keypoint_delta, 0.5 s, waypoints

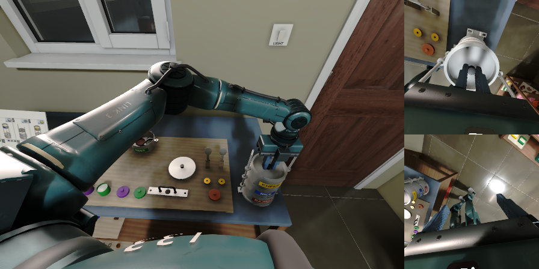R 449 234 0, -1 100 0, 62 1 -78, 110. L 225 442 325, 0 100 0, 100 0 -3, 17. Base. Head 23 43. Camera 614, 0 68 73, 100 0 0

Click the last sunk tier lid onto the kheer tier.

R501501501499499500499499500 L500515500483501500517501499 B500500500 E499500
